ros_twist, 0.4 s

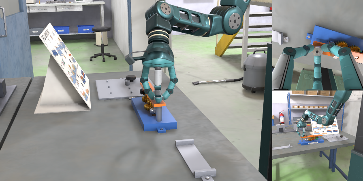R 545 99 100, 0 0 -100, -50 -86 0, 22, tips 0 -20 152, 17 10 151, -17 10 151. Camera 1051 1047 429, -40 -87 -28, -91 42 -2

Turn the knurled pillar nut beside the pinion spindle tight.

twist: {linear: {x: 0.000, y: -0.001, z: 0.001}, angular: {x: 0.01, y: -0.02, z: -1.45}}
gripper: {position: 0.007}
thumb: {thumb_x: 0.000, thumb_y: 0.000, thumb_z: 0.000}
index: {index_x: 0.000, index_y: 0.000, index_z: 0.000}
middle: {middle_x: 0.003, middle_y: -0.001, middle_z: 0.000}
